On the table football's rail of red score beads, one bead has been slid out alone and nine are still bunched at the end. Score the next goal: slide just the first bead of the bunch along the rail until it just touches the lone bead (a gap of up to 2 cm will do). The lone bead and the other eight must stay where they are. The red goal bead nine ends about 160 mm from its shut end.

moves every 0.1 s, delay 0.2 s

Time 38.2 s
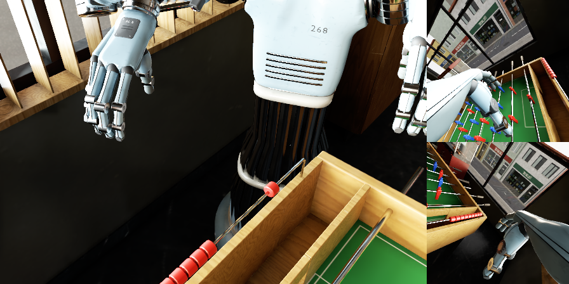C544 R464608387500600500468500405108t516523626i525655627m507655627r489656622l472656603e432596475 L568585363500600500531500595108t516477626i525345627m507345627r489344622l472344603e648574398

hold
Ri499500500m500498500
Ri497500500m499478502r500488503l500497502
Ri494500500m498444491r499453501l502470515
Ri493500500m500427472r500421478l507429508
Ri494500500m502439455r501424450l509412473
Rr501455452l505439449
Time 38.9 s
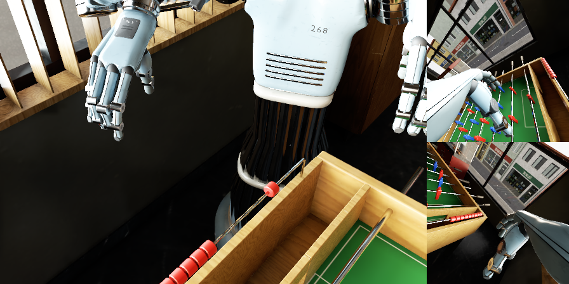C544 R464608387500600500468500405104t516523626i522655627m505630628r488640626l472648608e432596475 L568585363500600500531500595108t516477626i525345627m507345627r489344622l472344603e648574398

Rr502486471l502475457
Rt500500499m500497494r501498495l500498478
Rt500499499r501499497l501499492
R501500500t500502500i500495500r500499497l501500494
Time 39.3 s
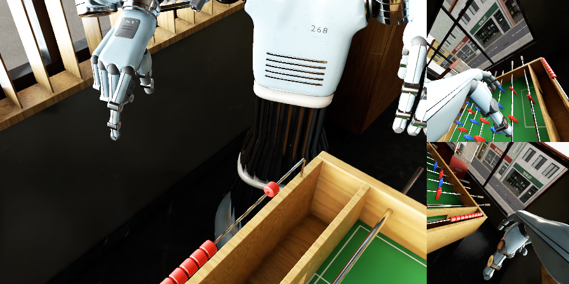C544 R464608387500600500468500405073t516523627i516655627m507570584r490564574l479561570e432596475 L568585363500600500531500595108t516477626i525345627m507345627r489344622l472344603e648574398

R506502495499496502500t500509500i500488500
R512504489498492504500t500510500i500488500
R518506483498488505500t500510500i500488500
R522508479497485506500t500511500i500488500
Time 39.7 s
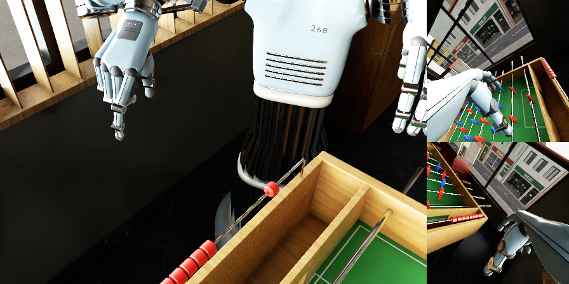C544 R465609386499600499471499404066t516527627i516650627m507569582r490563572l479561563e432596475 L568585363500600500531500595108t516477626i525345627m507345627r489344622l472344603e648574398

R524509478496484506500i500488500
R524509478496484507500i500488500
R523510479496484507500i500495500
R523511479496483506500i500495500
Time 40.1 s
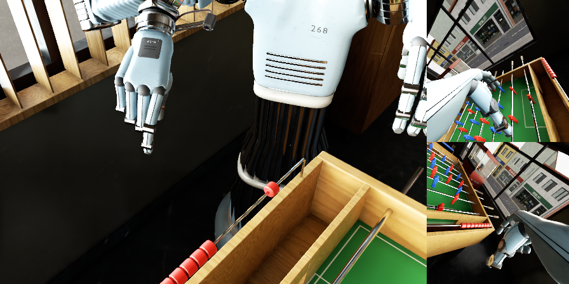C544 R474612377490599495492494401044t516541627i516634627m507569582r490563572l479561563e434600468 L568585363500600500531500595108t516477626i525345627m507345627r489344622l472344603e648574398

R523512479496483506500t499499501i500499500
R523513479496484507500t499497503i500495500m500500498r500500499l501500499
R522515479496484507500t500489500i500499500m500500499r500501500l501500500e509515486
R521516480496484506500t500500498i500499500r500501500e509512487
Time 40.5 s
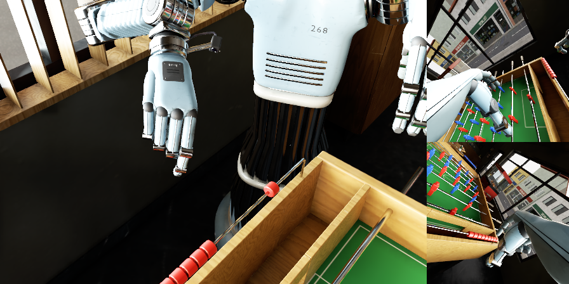C544 R484617366482597486518489402039t516542629i516627627m507569582r490563572l479561563e437605461 L568585363500600500531500595108t516477626i525345627m507345627r489344622l472344603e648574398

R520518481496484506500t500505498m500500501r500500501e505503491
R520519482496484507500e502493492
R518522484496483507500e500485493
R516525486496483506500t500509500r500500499e498471493
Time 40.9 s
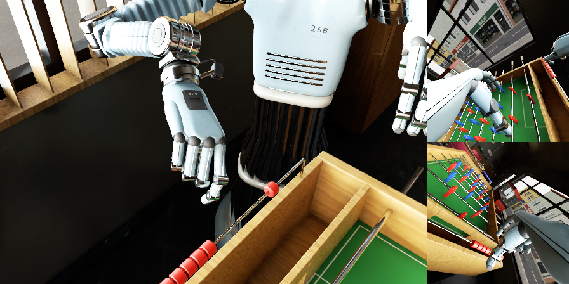C544 R494625356476594475546488412040t516540628i516625627m507569581r491563572l479561563e440608455 L568585363500600500531500595108t516477626i525345627m507345627r489344622l472344603e648574398

R512525489497485505500t500501500i500497500m500499498r500500498l501500499e497461494
R507523493497488505500m500499496r500500496l501500497e500460493
R503519497498490504500t500504500i500501500m500499500r499500500l501500500e501468495
R500515500499493502500t500504500m500500501r500500501e502478496
